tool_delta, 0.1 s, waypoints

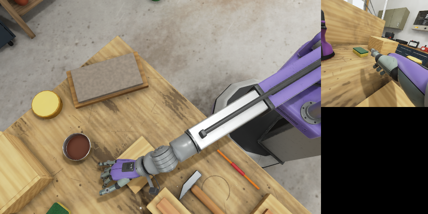R -147 955 -4, -31 85 -43, -95 -26 16, 0, tips 64 95 80, 21 86 123, 4 85 123, -13 79 119, -38 118 85. Camera 999, 1 96 29, 100 -1 0

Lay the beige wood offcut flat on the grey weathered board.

R508501502495499526500i500500500m500499499r500499500l500500500
